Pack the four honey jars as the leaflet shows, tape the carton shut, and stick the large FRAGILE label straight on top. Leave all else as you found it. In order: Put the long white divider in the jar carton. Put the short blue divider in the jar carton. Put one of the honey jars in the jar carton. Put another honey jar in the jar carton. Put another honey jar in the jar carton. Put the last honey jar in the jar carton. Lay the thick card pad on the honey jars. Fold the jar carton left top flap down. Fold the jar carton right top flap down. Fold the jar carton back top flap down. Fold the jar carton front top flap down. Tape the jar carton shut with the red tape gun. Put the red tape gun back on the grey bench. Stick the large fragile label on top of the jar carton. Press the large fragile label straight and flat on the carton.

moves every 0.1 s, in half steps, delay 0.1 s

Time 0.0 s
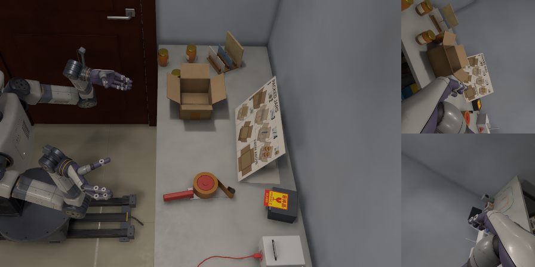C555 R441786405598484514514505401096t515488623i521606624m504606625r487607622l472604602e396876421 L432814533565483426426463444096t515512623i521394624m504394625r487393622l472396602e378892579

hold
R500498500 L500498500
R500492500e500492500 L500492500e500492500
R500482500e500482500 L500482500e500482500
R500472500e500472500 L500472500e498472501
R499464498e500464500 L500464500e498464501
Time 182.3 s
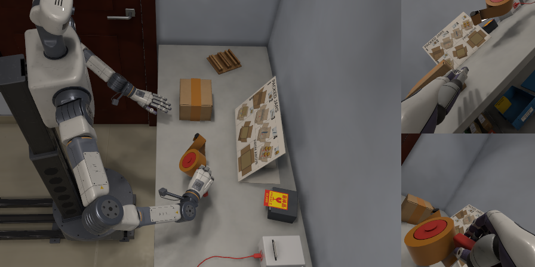C555 R523839441523572566542432559014t525528625i520561624m504555623r490543612l481536596e444776367 L464878546532594492408533523029t555396574i527357596m505347602r483355598l460377585e363822607

R492512506530530508500
R490514507531530510500e488520501
R491514504529530509500e490524503
R492514503525532512500
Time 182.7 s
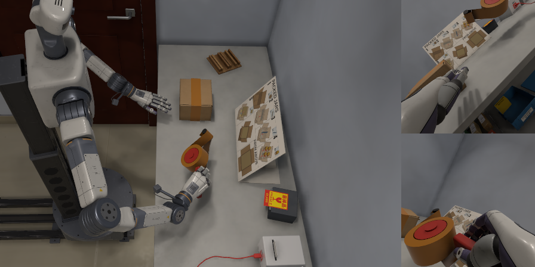C555 R522842443533559573555425536014t525528625i520561624m504555623r490543612l481536596e441780367 L464878546532594492408533523029t555396574i527357596m505347602r483355598l460377585e363822607

R491514501519534513500
R491516501518534515500
R490516500518534515500
R489518498519536516500
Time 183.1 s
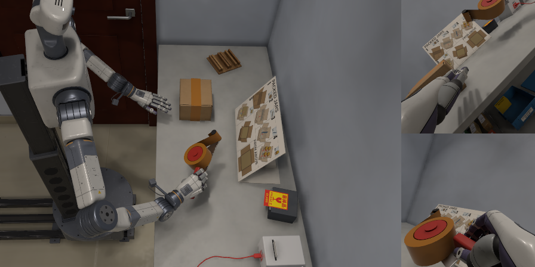C555 R521845443545553572567427513014t525528625i520561624m504554623r490543612l481536596e438784367 L464878546532594492408533523029t555396574i527357596m505347602r483355598l460377585e363822607

R489518495519536516500
R489518495518536515500
R489518495518536515500 L500500500
R487520495516536516500
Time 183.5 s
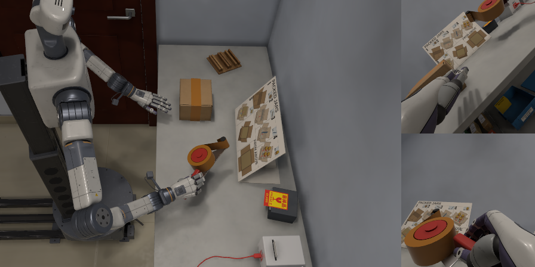C555 R519849442557550565574435485014t525528625i520561624m504554623r490543611l481536596e432791368 L464878546532594492408533523029t555396574i527357596m505347602r483355598l460377585e363822607

R487520495512534516500
R484520494508534519500
R485520493507536520500
R483520493507536520500
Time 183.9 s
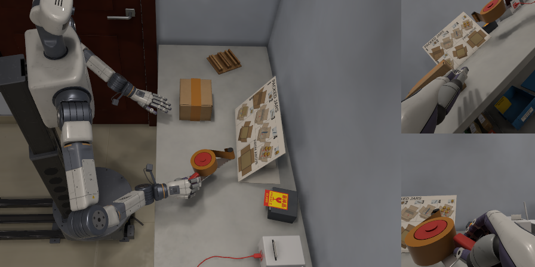C555 R517853440564553555576444466014t525528625i520561624m504554623r490543611l481536596e429795369 L464878546532594492408533523029t555396574i527357596m505347602r483355598l460377585e363822607

R483522493507534520500
R483524493507534520500
R484524492507536520500
R484526492507536520500
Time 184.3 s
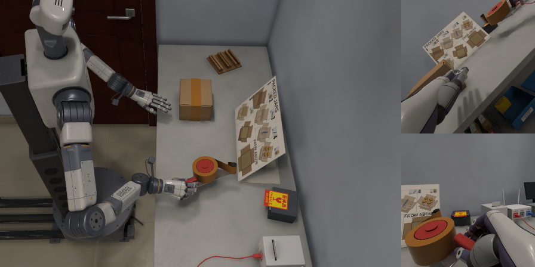C555 R514858438568561541572456446014t525528625i520561624m504554623r490543611l481536596e426800371 L464878546532594492408533523029t555396574i527357596m505347602r483355598l460377585e363822607

R485530493505532518500
R488544496504522512500
R493552497503510505500
R496538498
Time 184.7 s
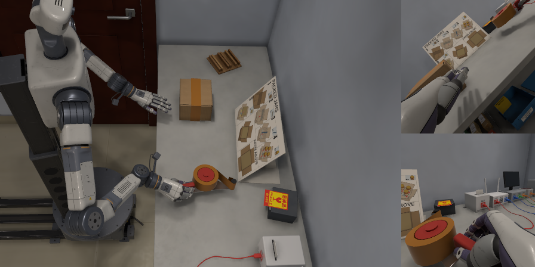C555 R511865436567569529564467431014t525528625i520561624m504554623r490543611l481536596e423809376 L464878546532594492408533523029t555396574i527357596m505347602r483355598l460377585e363822607

hold
hold
R498496501500500497500
hold
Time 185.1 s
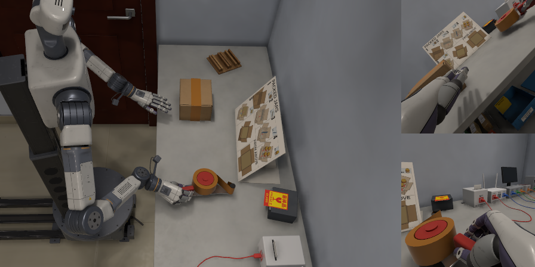C555 R511870436567569529563468430014t525528625i520561624m504554623r490543611l481536596e422811378 L464878546532594492408533523029t555396574i527357596m505347602r483355598l460377585e363822607

hold
R502516499510504493500
R500536497519508489500
R499542496521508488500e487530524
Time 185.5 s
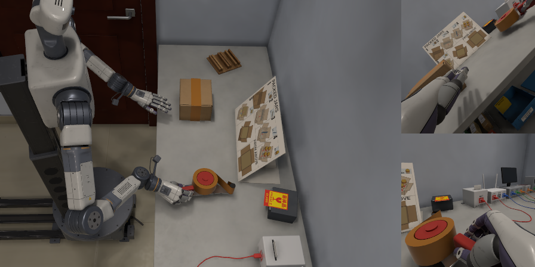C555 R511872436569566530562468428014t525528625i520561624m504554623r490543611l481536596e421814380 L464878546532594492408533523029t555396574i527357596m505347602r483355598l460377585e363822607

R498534497514506492500
R500524500
R498518501503502498500
R500508500
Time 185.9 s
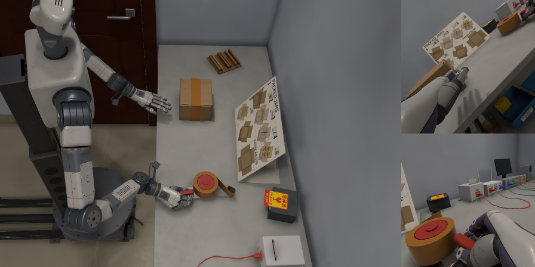C555 R511879436572561532558472423014t525528625i520561624m504554623r490543611l481536596e420818383 L464878546532594492408533523029t555396574i527357596m505347602r483355598l460377585e363823607

hold
hold
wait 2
R498500501500500500500t496523493i500489496m500498499r500497498l501498498
Rt496508498i500496499m500499500r500499499l500499499
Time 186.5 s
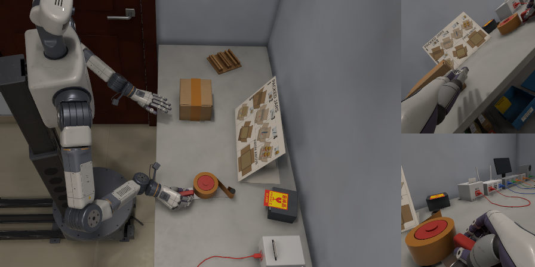C555 R511880436572561532558472423014t525528625i520561624m504554623r490543611l481536596e420818383 L464878546532594492408533523029t555396574i527357596m505347602r483355598l460377585e363823607

Rt500499500i500501500m500501500r500501500l500501500
Rt499497500i500503500m500503500r500503501l499502501
Rt499496500i500505500m500505500r501504501
Rt494486499i500519500m500517501r501521507l494529512
